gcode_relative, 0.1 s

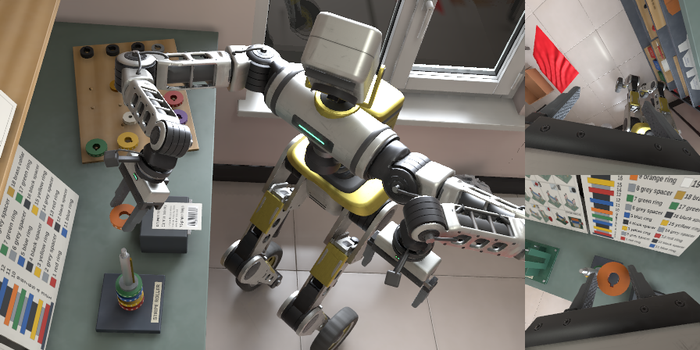R 530 -133 265, 49 -16 -86, -30 -96 0, 54. L 260 338 285, 0 0 -100, 0 -100 0, 110. Base. Camera 917 488 1323, -50 -37 -78, -69 72 9

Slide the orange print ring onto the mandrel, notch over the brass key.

T1 G91 G1 X9.8 Y11.0 Z-0.2 A0.0 B-0.1 C-1.3 S44.1
